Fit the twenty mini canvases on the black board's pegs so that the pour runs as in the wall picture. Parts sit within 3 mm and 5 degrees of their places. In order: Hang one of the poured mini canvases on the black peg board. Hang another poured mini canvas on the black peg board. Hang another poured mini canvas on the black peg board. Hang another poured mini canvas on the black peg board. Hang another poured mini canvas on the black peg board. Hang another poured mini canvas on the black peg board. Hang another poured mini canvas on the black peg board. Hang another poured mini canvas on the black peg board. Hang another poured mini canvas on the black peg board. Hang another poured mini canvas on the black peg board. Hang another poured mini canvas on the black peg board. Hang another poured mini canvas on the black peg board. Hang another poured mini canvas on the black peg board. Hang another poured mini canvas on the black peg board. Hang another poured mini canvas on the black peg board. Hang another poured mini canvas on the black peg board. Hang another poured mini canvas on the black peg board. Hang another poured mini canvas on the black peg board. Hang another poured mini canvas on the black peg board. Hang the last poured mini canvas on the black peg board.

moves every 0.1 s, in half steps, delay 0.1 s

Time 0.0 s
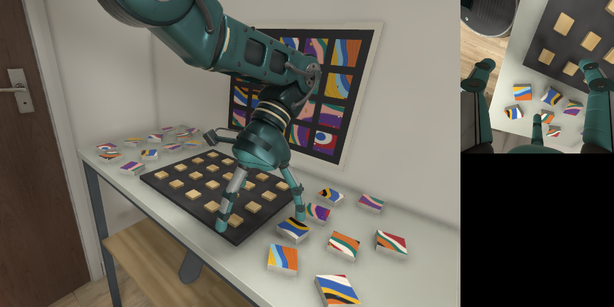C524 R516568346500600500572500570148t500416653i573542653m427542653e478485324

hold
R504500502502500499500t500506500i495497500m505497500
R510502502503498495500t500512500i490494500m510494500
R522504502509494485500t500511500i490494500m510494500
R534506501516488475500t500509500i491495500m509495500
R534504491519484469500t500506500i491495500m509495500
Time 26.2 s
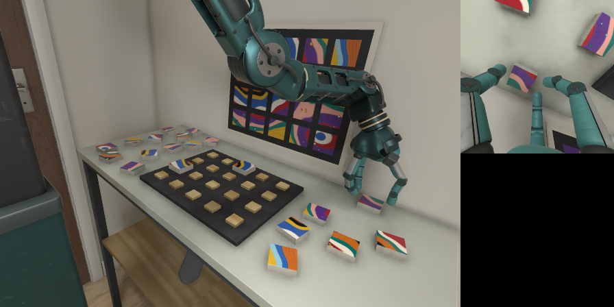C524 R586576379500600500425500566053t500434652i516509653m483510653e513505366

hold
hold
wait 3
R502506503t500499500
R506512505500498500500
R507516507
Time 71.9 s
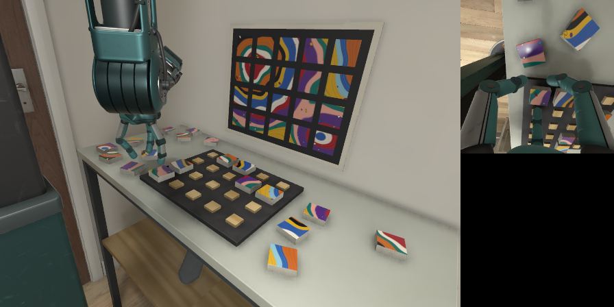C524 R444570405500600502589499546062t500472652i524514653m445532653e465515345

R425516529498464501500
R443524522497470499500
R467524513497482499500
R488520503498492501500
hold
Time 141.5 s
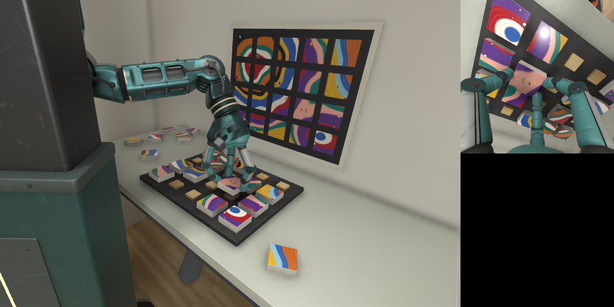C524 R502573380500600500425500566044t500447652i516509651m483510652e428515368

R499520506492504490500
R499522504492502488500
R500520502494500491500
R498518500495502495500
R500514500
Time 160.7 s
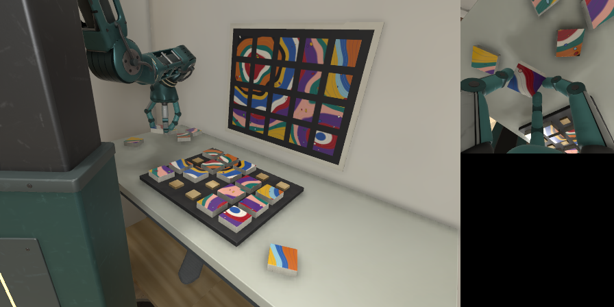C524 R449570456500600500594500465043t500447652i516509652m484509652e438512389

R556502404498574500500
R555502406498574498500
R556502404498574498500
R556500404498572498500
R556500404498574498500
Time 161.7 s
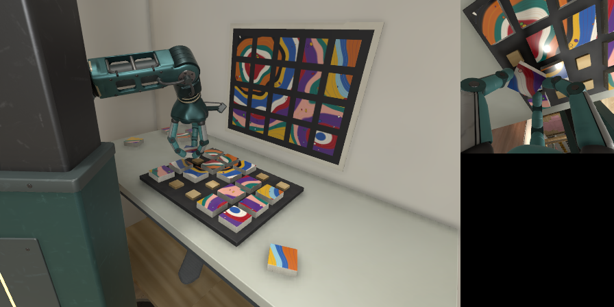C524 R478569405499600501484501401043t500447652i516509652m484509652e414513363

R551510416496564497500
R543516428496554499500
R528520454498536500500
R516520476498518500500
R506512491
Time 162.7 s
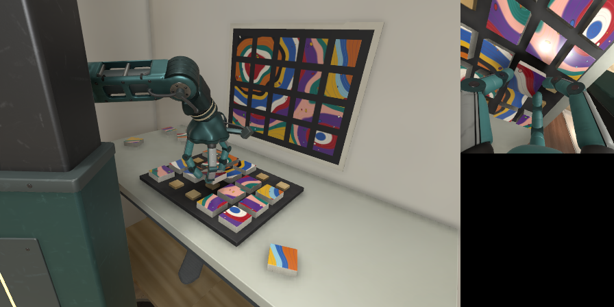C524 R490574384500600500434500425043t500447652i516509652m484509652e413513368

R496518499510500492500
R496522497512500490500
R498522498510500492500
R500518500
R500512500
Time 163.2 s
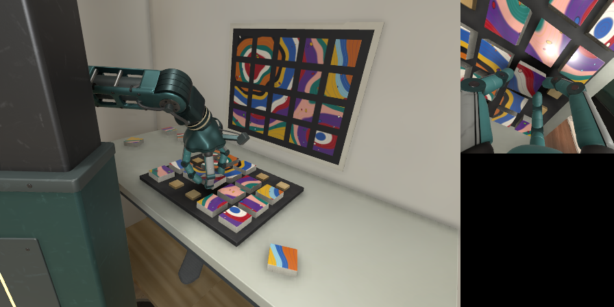C524 R490578384506600507434509426043t500447652i516509652m484509652e409513370

R500506500
hold
hold
hold
Rt500496500i506504499m494503499
Rt500495500i506503499
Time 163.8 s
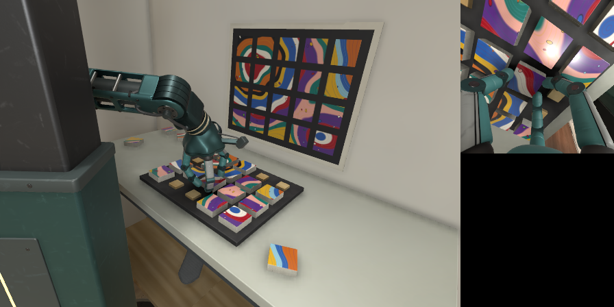C524 R490580384507599507434510426044t500447652i516509652m484509652e409513370

Rt500494500m494503499
Rt500497500i506504500m493504500
Rt500501500i503502501m497502501
Rt500504500
Rt500503500i500500501m501499501
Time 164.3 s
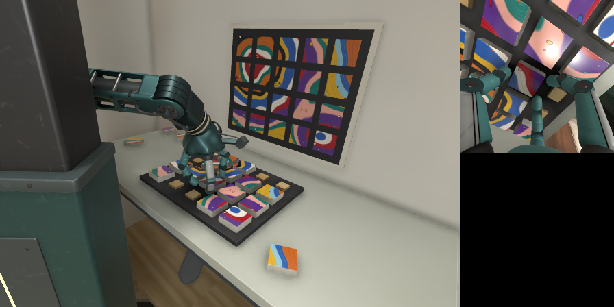C524 R490580384507599507434510426059t500442652i524514651m475514651e409513370

Rm501499501
hold
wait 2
R500488500t500499500
R502476500
R505468493
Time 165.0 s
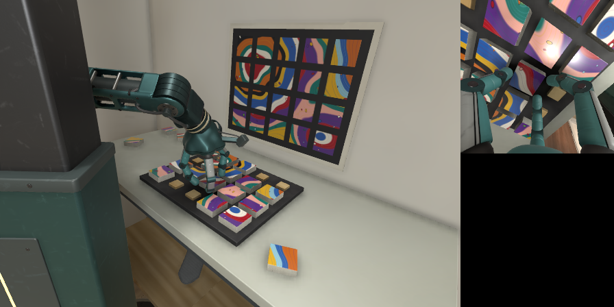C524 R490578384507599507434510426057t500444652i524514652m476514652e409513370

R515464482
R536466458500502502500
R556474435497502504500
R569486419495502505500
R576494414
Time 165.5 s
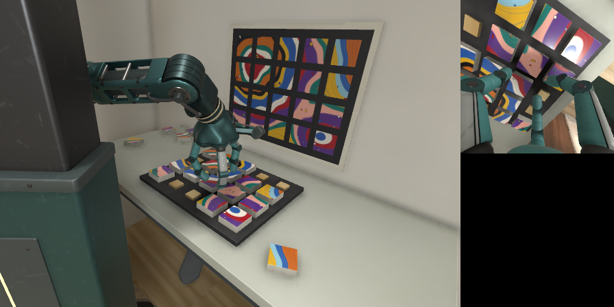C524 R499570373506600506433508426057t500444652i524514652m476514652e417514371

R577498412497502504500
R575500412495504503500
R575500412495504503500
R574500414495502503500
R574502416495502503500
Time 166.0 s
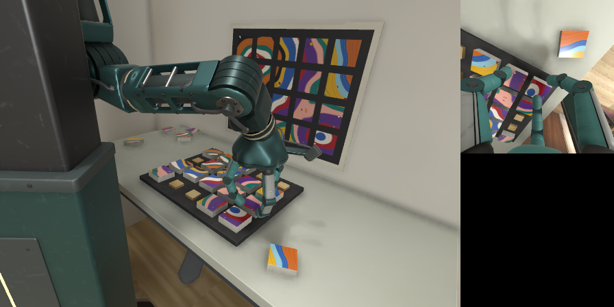C524 R519570349502600504431504428057t500444652i524514652m476514652e443514363

R572506417495502503500
R561516430496502501500
R546526447
R523526472498500500500
R508520489
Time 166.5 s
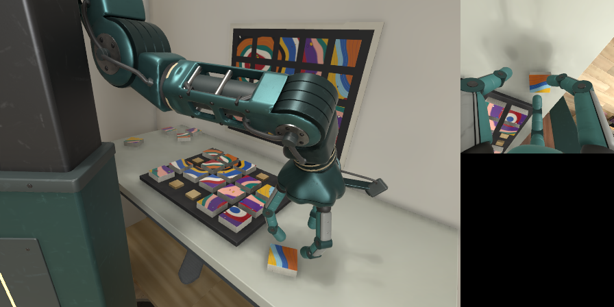C524 R535574331500600501430500428057t500444652i524514652m476514652e464505350

R500512498
hold
hold
Rt500512500i502501500m490506500
Rt500520501i502501501m484509503
Rt500520501m483510503
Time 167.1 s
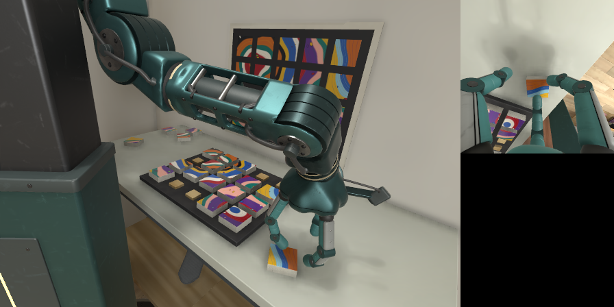C524 R535576330500600500430500428057t500446652i524514652m475514652e466504348

Rt500517500m483510501
Rm486508499
Rm487507498
Rm490505498
hold
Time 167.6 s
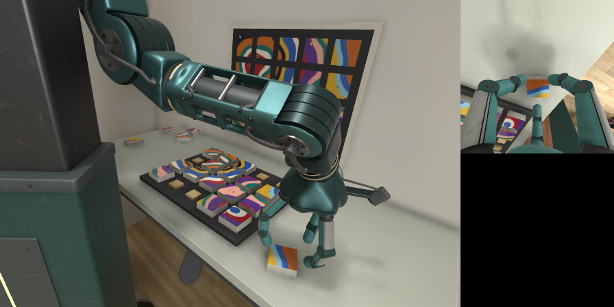C524 R535576330500600500430500428060t500470653i526515653m451528654e466504348

hold
R498510500
R498520500
R498526500
R500526500
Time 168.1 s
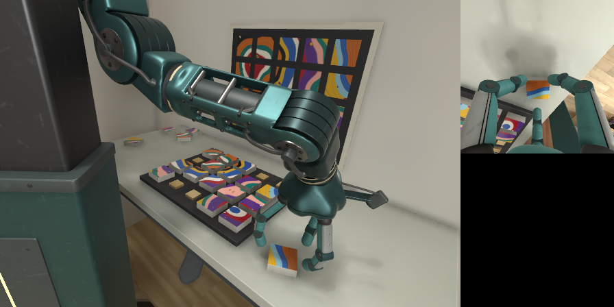C524 R535578330500600500430500428065t500471653i526515653m445532653e466504348

R500522498
R500516500
R500510500
hold
hold
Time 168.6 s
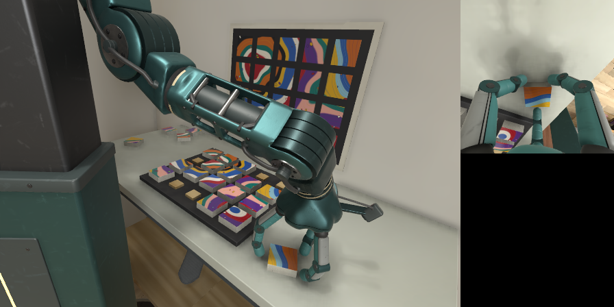C524 R535583330500600500430500428065t500471653i526515653m445532653e468502347

hold
Rt500509500i493496500m513492500
hold
Rt500508500i492496500m513492500
Rm511493500
Rt500505499i494496499m513493499
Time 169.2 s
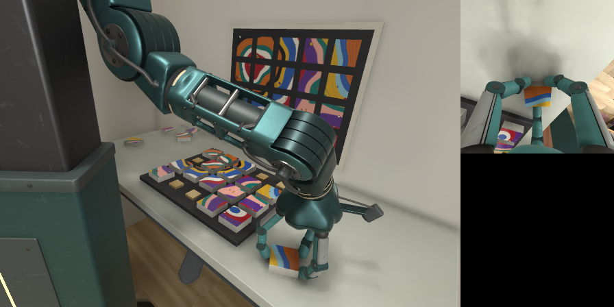C524 R535583330500600500430500428047t500478653i520511654m455526653e468502347

Rt500506498i492495497
Rt500507497i490494496
Rt500508496i489494494
Rt500508496
hold
hold
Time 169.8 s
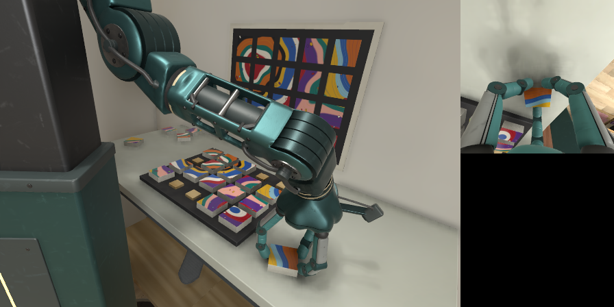C524 R535583330500600500430500428041t500483651i515509651m454527653e468502347

R500488500
R500476502
R499466506500502500500
R501458514500504500500
R507452542500510500500
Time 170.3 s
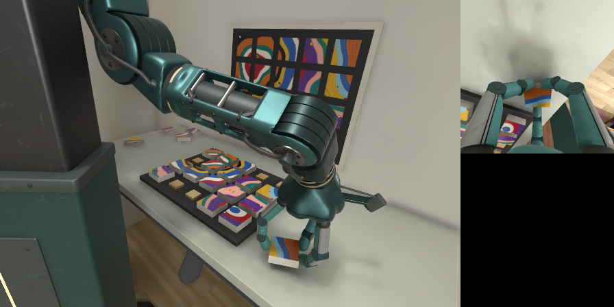C524 R535578331500600500429500429041t500483651i514508651m454527653e466504348

R511454573500516502500
R517470598498522502500
R519486611500526500500
R518496617500528500500
R520500617500528500500
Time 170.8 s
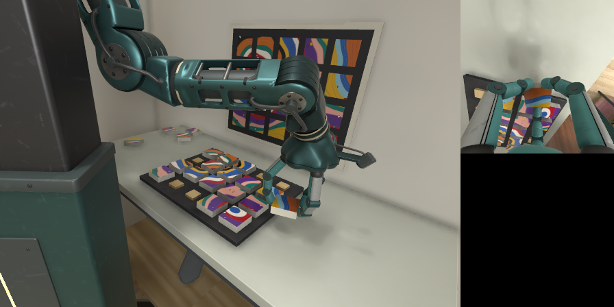C524 R539570353499600500418499443041t500483651i514508651m454527653e461508359

R520502615500528498500
R519502611502528498500
R515508600502524498500
R514514584500520500500
R507520552500514500500
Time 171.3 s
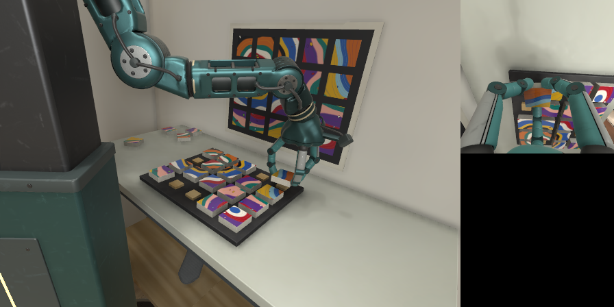C524 R544571382500600500407500464041t500483651i514508651m454527653e461509370

R504518525
R501510506
hold
hold
hold
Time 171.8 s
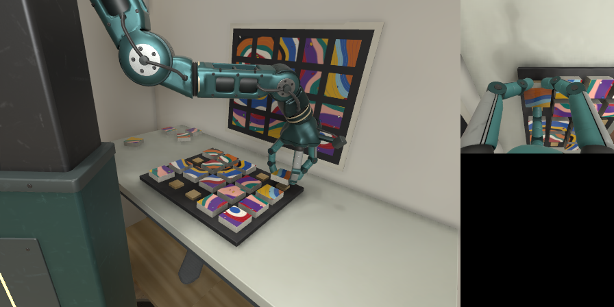C524 R545574387500600500405500468041t500483651i514508651m454527653e463508373

R500510502
R502520502
R504522501
R502522500
R500518500
